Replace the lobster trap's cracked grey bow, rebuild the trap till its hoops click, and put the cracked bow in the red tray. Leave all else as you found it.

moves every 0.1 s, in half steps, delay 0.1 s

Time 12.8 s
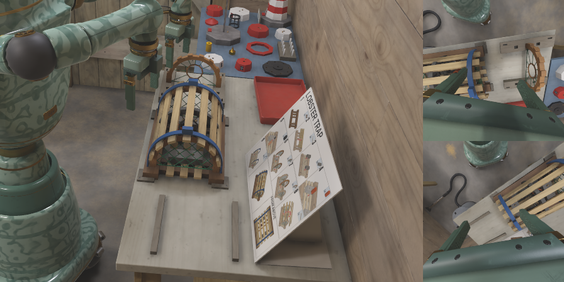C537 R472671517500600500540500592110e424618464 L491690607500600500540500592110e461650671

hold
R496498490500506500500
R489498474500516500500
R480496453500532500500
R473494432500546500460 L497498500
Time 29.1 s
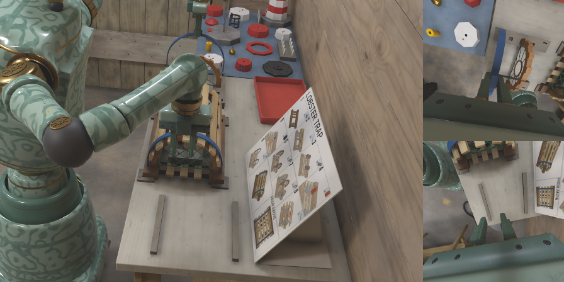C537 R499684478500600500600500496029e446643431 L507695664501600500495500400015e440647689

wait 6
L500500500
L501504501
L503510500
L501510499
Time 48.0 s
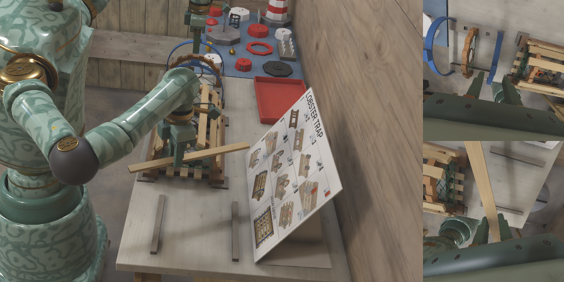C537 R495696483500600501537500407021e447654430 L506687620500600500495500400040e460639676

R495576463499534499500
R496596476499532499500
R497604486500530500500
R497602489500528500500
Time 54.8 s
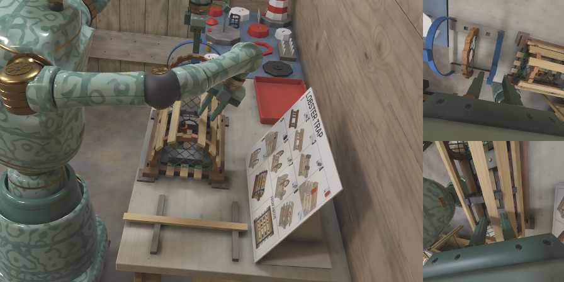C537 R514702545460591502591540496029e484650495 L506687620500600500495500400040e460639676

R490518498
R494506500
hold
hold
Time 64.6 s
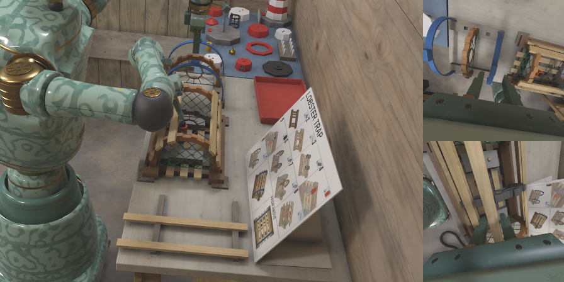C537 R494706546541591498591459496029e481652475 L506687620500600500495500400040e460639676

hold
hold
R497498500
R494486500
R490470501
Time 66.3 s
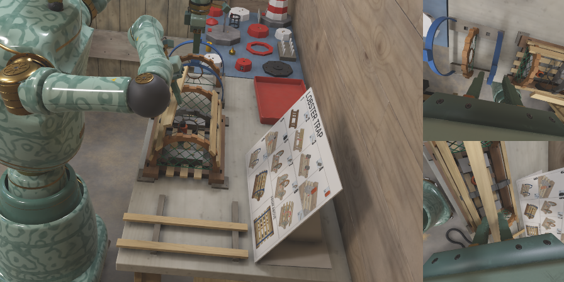C537 R493691542539592495591461487021e479642473 L506687620500600500495500400040e460639676

R501502446501536510500e491514467
R501502446503536509500e489516466
R501504449503536509500
R501504449504538510500
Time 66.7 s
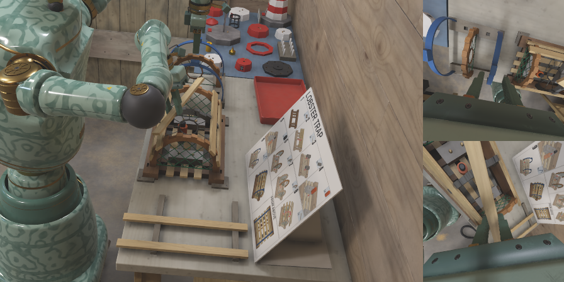C537 R493692531530595488587467463021e477644466 L506687620500600500495500400040e460639676

R501502449504538510500
R501502449505536509500
R500504450505536509500
R500504450507536507500
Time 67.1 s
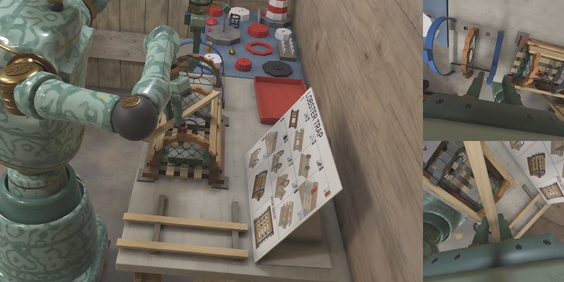C537 R493693520520597485576475440021e473646458 L506687620500600500495500400040e460639676

R502502451506538506500
R502502451506538506500
R501504452507536507500
R501506452508536506500
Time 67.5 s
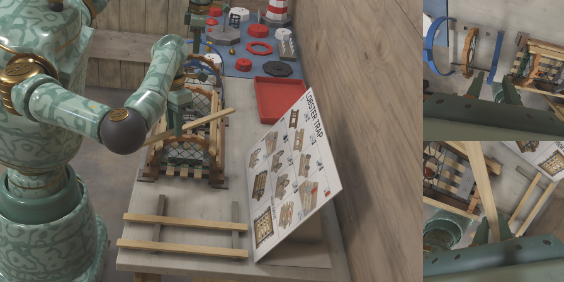C537 R494694510511598486558482420021e468649450 L506687620500600500495500400040e460639676

R501510455508536506500
R502518456508536503500
R502530459508536503500
R501544463508536503500
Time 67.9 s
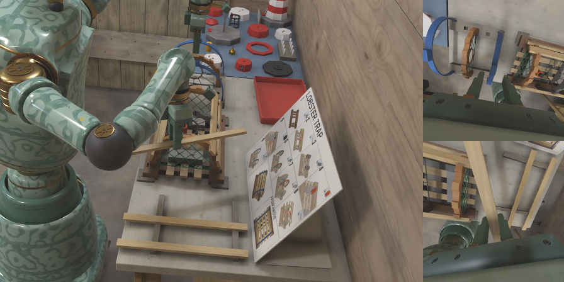C537 R494697500504599490535490407021e462654442 L506687620500600500495500400040e460639676

R499568473508536503500
R499590482508534500500
R500604489507530499500
R500606492507528499500
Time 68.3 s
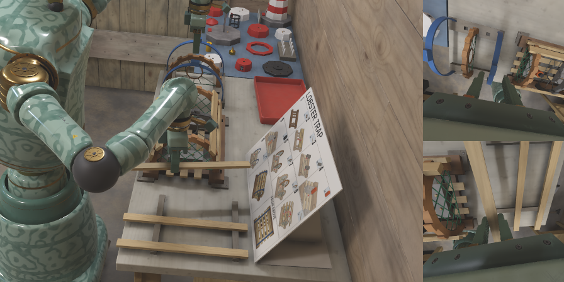C537 R495712495500600496511496401021e457664437 L506687620500600500495500400040e460639676

R499590496506522500500
R497570497504516499500
R499550499501508499500
R500536500501504499500
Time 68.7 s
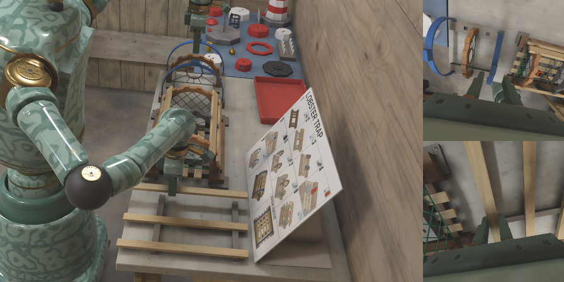C537 R495730494500600499496499400021e452675436 L506687620500600500495500400040e460639676

R500530500
R499526501
R497516500
hold
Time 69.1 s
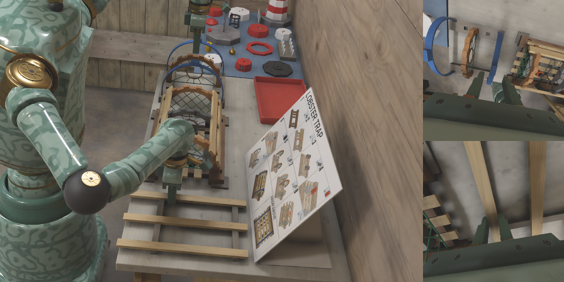C537 R495736494501600500495500400021e451679436 L506687620500600500495500400040e460639676

hold
hold
R500500500
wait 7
R500500500500500500511
hold
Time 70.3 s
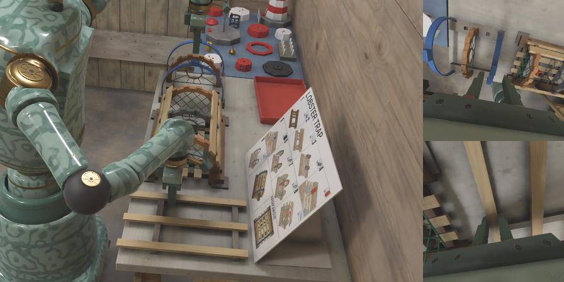C537 R495736494500600500495500400021e451679436 L506687620500600500495500400040e460639676

hold
hold
R497492500
R497474500
R500450500497496500500
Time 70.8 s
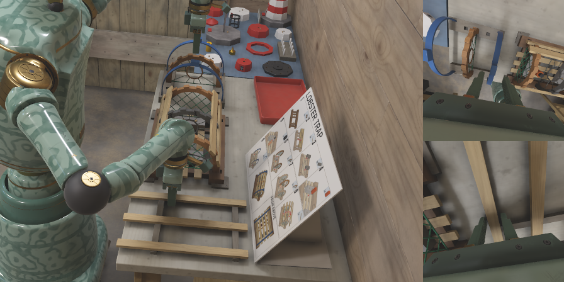C537 R495736494500600500495500400032e451679436 L506687620500600500495500400040e460639676

R501426504494486500500
R504408510489476500500
R505398511486468500500
R507396513483466500500
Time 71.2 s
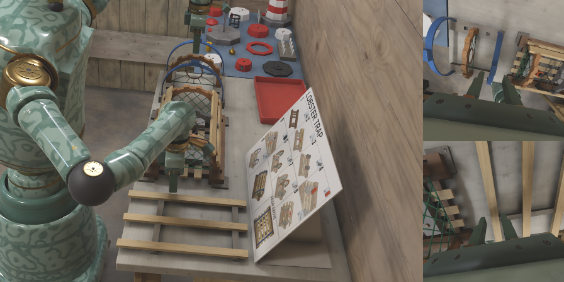C537 R495722495501600496504496400032e455671437 L506687620500600500495500400040e460639676

R507406516484466498500
R508422523483466497500
R509440530485466495500
R512456536485466495500
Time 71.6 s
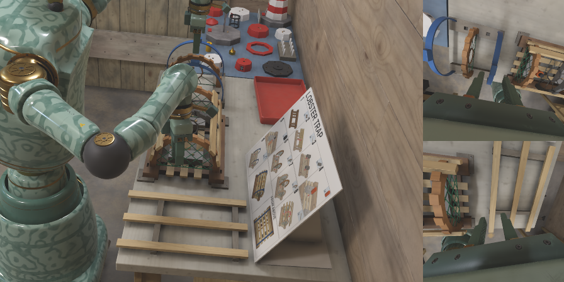C537 R497703498505599485528484405032e462657442 L506687620500600500495500400040e460639676

R512468541486466494500
R512476544486466491488
R513484546486466491500
R516490548487466490500
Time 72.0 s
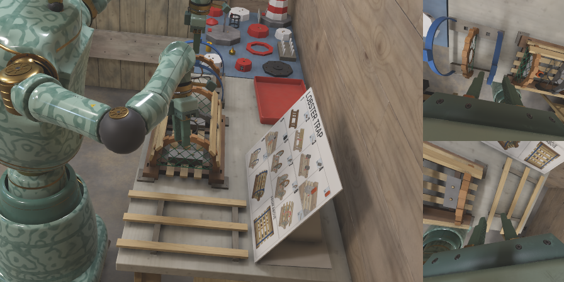C537 R499696507514596477550473418021e469648451 L506687620500600500495500400040e460639676

R516494551489466488500
R515496553489466488500
R515496553489466488500
R516498554490466487500
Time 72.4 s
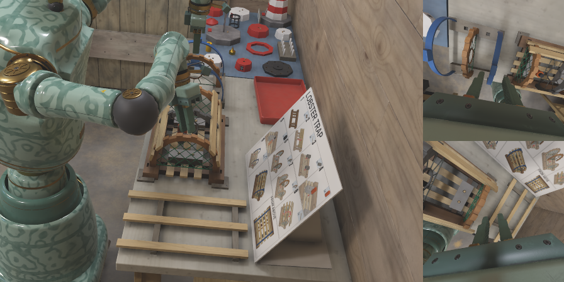C537 R503694517528592473565461435020e474643461 L506687620500600500495500400040e460639676

R514498555492464486500e513480543
R514498555492464486500
R514496555492466486500
R516496554495466486500e508486537
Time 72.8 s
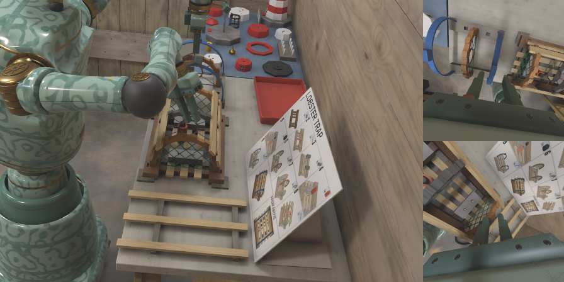C537 R506694529543587475575451456020e477639470 L506687620500600500495500400040e460639676

R516498554496466484500e504478535
R515502553496466484500
R518514544496466484500e504494521
R519530531499466484500e503504509
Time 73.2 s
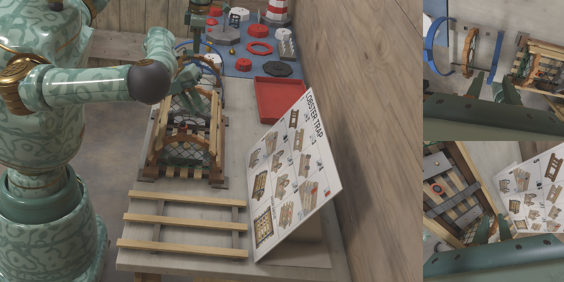C537 R510694540557580484577441478020e479636478 L506686620500600500495500400040e460638676

R521542519500470486500e501506499
R518546507500476489500e501510496
R520540500500486494500e501506499
R520530498500494497500e501502504
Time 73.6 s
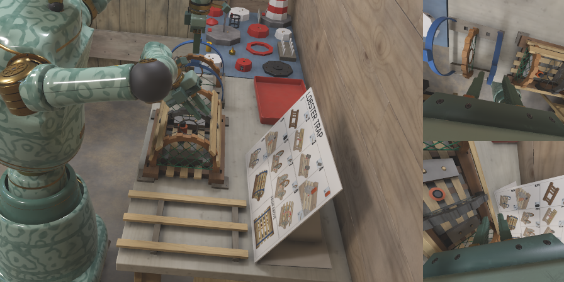C537 R514702545567574495574433495020e479637479 L506686620500600500495500400040e460639676

R513516499e500496503
hold
hold
hold
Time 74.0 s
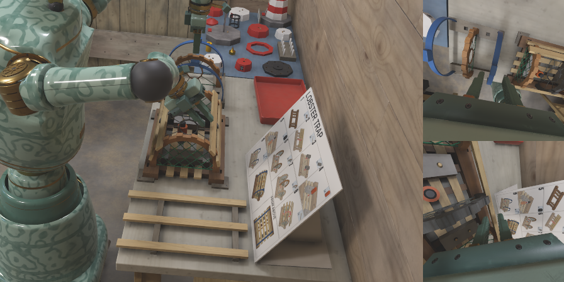C537 R517706545568573497573432497020e479636480 L506686620500600500495500400040e460638676

R514516497
R526530498500502503500
R523526498
R513512499500500500500
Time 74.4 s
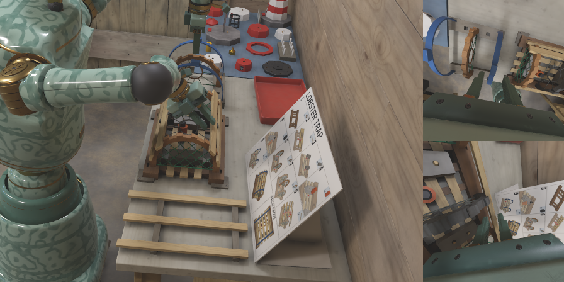C537 R520709544567574497574433496020e480639480 L506687620500600500495500400040e460639676

R503504500
R500500500
hold
R500498500500500500480
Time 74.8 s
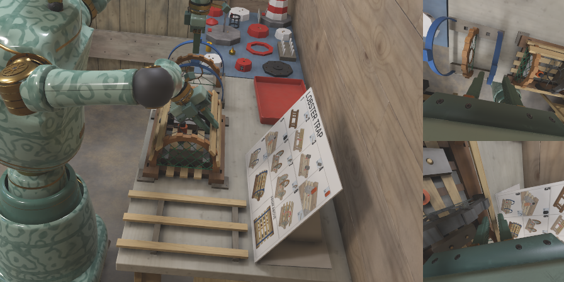C537 R521711544567574497574433496020e480641480 L506687620500600500495500400040e460639676

hold
R497500500
hold
R500498500
R506490500
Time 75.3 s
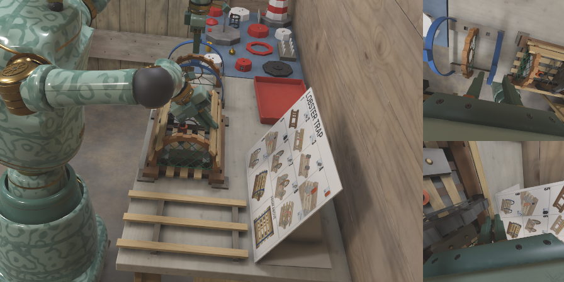C537 R522711544567574497574433496007e480641480 L506687620500600500495500400040e460639676

R513476499
R510456499
R504440499
R500428500
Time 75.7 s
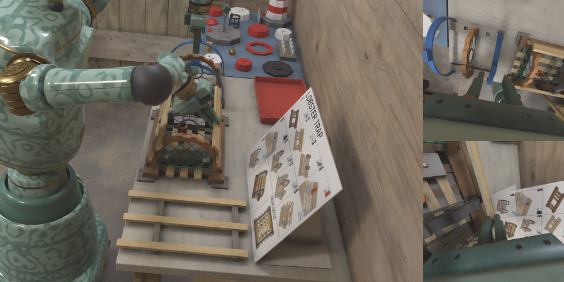C537 R523705544567574497574433497007e480638480 L506687620500600500495500400040e460639676

R500424500
R500436500
R500456500
R500478500
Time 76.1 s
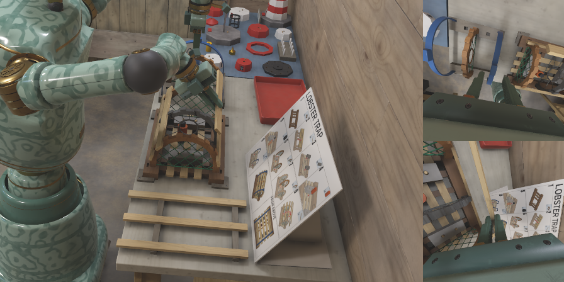C537 R523691544567574497574433496007e476630478 L506687620500600500495500400040e460639676

R500492500
hold
hold
R491500476501510504500
R483502450501520510500
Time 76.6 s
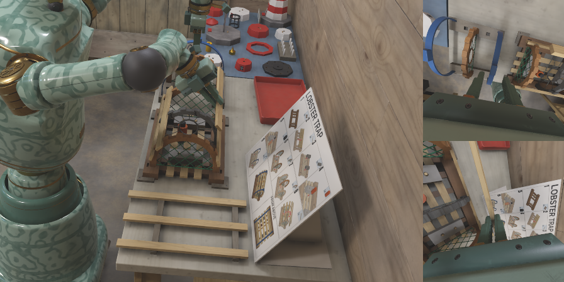C537 R524689544567574497574433496007e476629477 L506687620500600500495500400040e460639676

R475502427503530514500
R472504419501534516500
R471504415502536517500
R471504415505536517500
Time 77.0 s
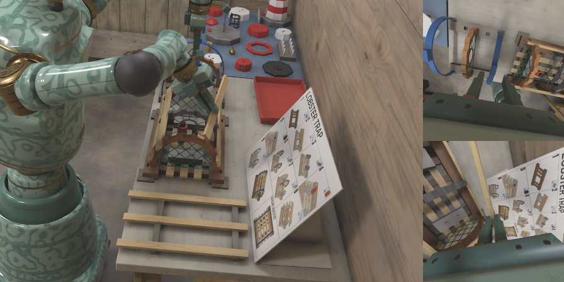C537 R519690531559580486577439481007e473627470 L506687620500600500495500400040e460639676

R469502416507536516500
R469504416507536516500
R469504416507536516500
R468504417507538516500
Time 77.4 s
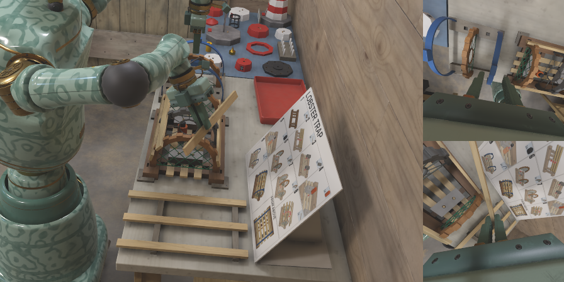C537 R513691514545586477576450459007e468628459 L506687620500600500495500400040e460639676

R468502417508538514500
R469502419511536514500
R469502419512536513500
R469504419511536512500
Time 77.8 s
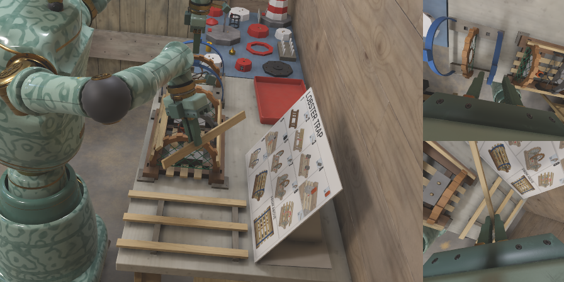C537 R507692497529592474567461437007e460630447 L506687620500600500495500400040e460639676

R470502420511536512500
R472502422513536510500
R470504423514536509500
R470508423514536509500
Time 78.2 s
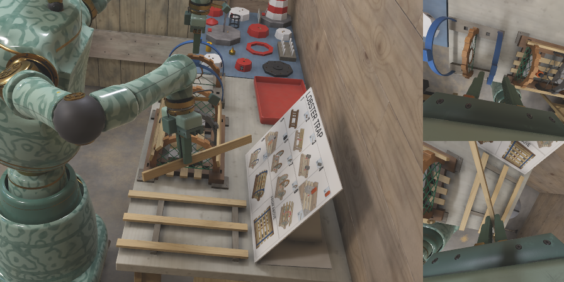C537 R501692480515596477551473418007e449634435 L506687620500600500495500400040e460639676

R473518429514536506500
R477532439514536506500
R481560452514536506500
R487584463514534503500
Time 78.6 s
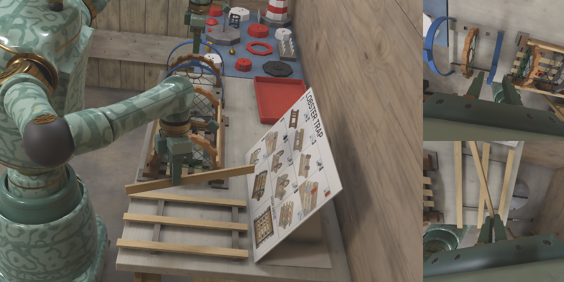C537 R495697465505599486529485405007e437641427 L506687620500600500495500400040e460639676

R491602476514532500500
R493606484514530500500
R496594490511526500500
R497576491510520499500
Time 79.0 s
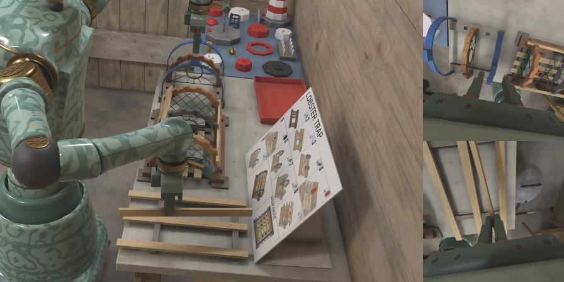C537 R493717459500600495505495400007e433651423 L506687620500600500495500400040e460639676

R499554496506512497500
R499540499
R499532501e508502503
R499528501
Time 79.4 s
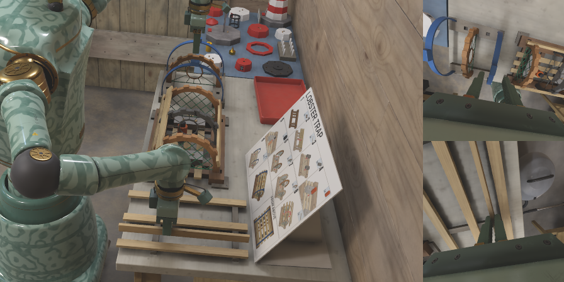C537 R493730458500600500495500400007e433656423 L506686620500600500495500400040e460639676

R500514500
R500504500
hold
hold
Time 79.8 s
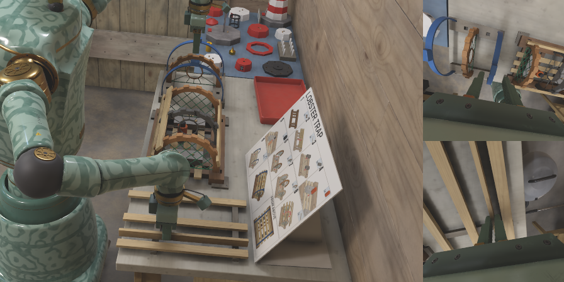C537 R493733458500600500496500400007e434656423 L506686620500600500495500400040e460639676

R500500500
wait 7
R500500500500500500511
hold
hold
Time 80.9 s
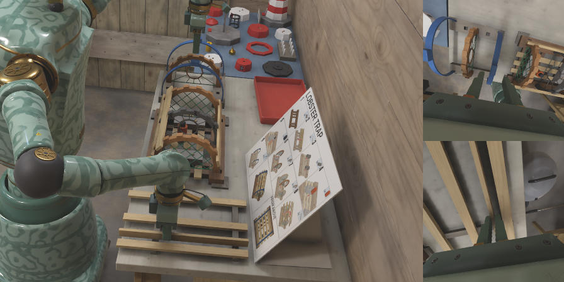C537 R493733458500600500496500400018e434656423 L506687620500600500495500400040e460639676

hold
hold
R499484501
R499464501
R498438507504492499500
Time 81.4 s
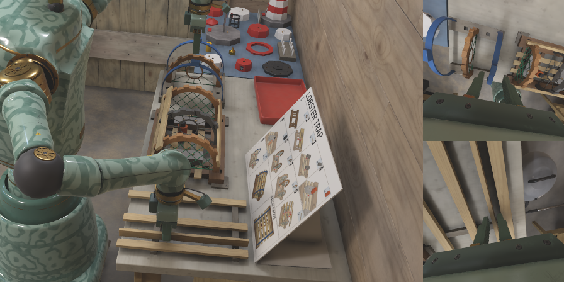C537 R493731458500600500496500400018e434656423 L506687620500600500495500400040e460639676

R498420518510480502500
R500408525513470502500
R501404530516466502500
R498410535517466503500
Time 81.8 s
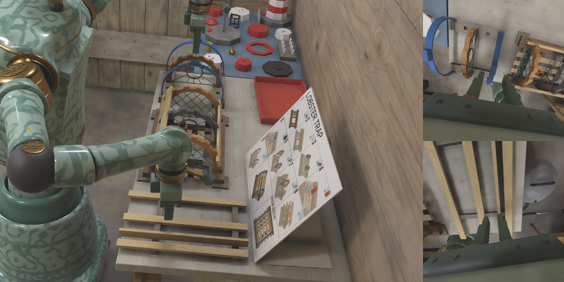C537 R493715462500600507511507401018e431652423 L506687620500600500495500400040e460639676

R499418542515466505500
R500432552515466505500
R502446562517466506500e535472516
R501464571515466507500e543472522
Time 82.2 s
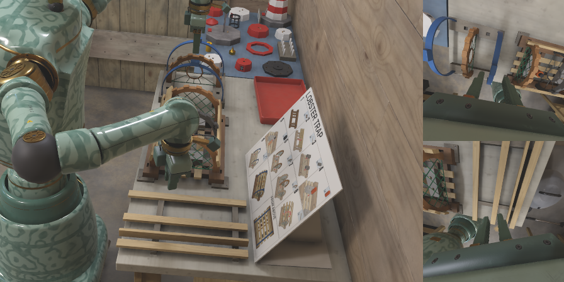C537 R493699472494598517534518408018e434648424 L506687620500600500495500400040e460639676

R501478579514466509503
R501488588514466509500
R502494592514466509500
R502498592514466509500
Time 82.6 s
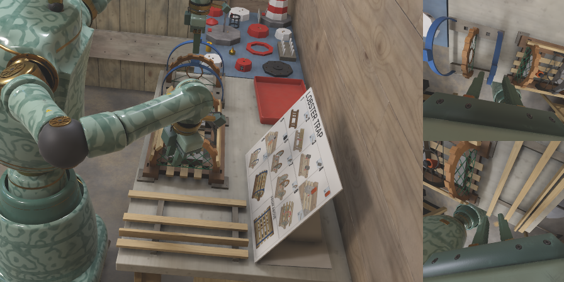C537 R494694489483596524554529421021e444643430 L506687620500600500495500400040e460639676

R502498592514466509500
R502498592513466510500
R500498592511466512500
R501498591511466512500
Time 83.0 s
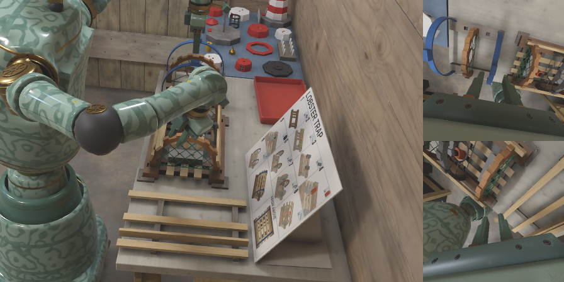C537 R494694508469592526569540440021e458642441 L506687620500600500495500400040e460639676

R501498591510468513500
R501498591510468513500
R501498591510466513500
R501498588507466513500
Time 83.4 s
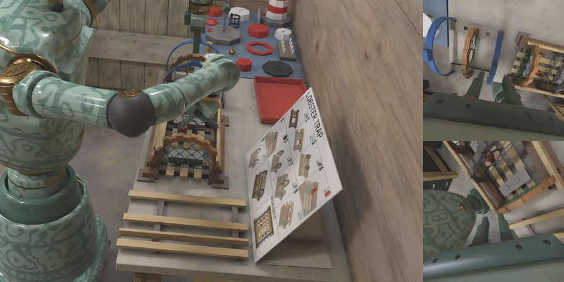C537 R495694527455586523577551461021e472642457 L506687620500600500495500400040e460639676

R501498588505466514500
R497508575505466514500
R490524554505468514500
R485538528503470514500
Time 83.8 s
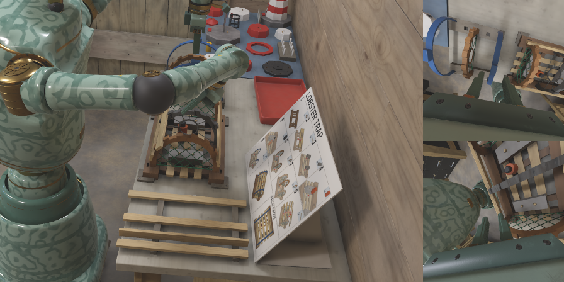C537 R495695543441580513578560483021e481643479 L506687620500600500495500400040e460639676

R480546508503474511500
R476544501501482507500
R476536498500492503500
R483522500
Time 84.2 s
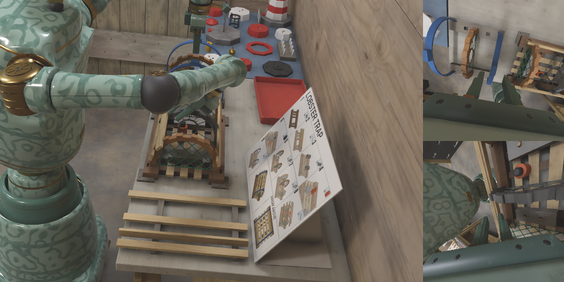C537 R491704546434575503575566496021e483648488 L506687620500600500495500400040e460639676

R492508500500500500500
hold
hold
R484516501
R470532504
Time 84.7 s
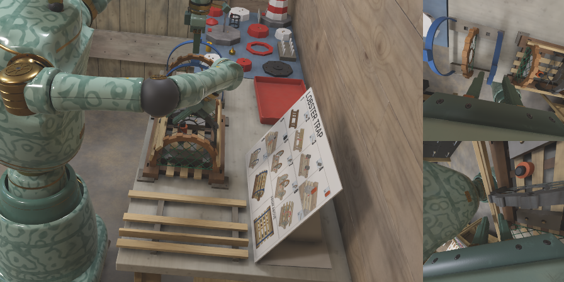C537 R489706546434575503575566497021e483650487 L506687620500600500495500400040e460639676

R472530502
R486514500
R494504500
hold
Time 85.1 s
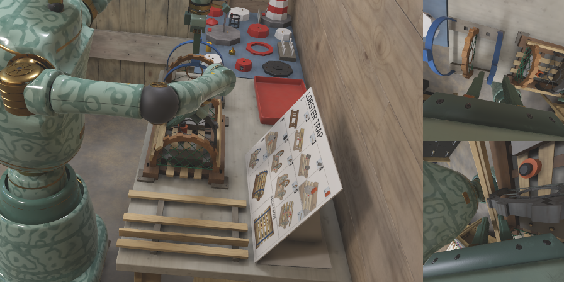C537 R485711546434575503575566496021e483654485 L506687620500600500495500400040e460639676

hold
R499498499500500500479
hold
hold
hold
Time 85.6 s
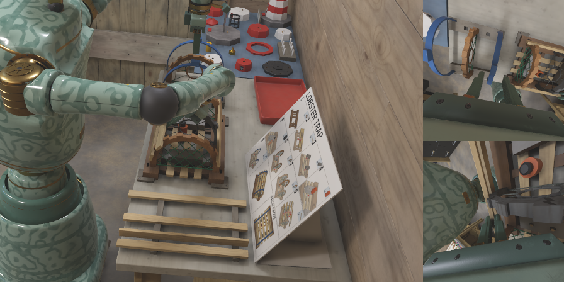C537 R484711546434575503575566496007e483654485 L506687620500600500495500400040e460639676

R494494500
R487484501
R484468501e497476494
R490450501
R496434501
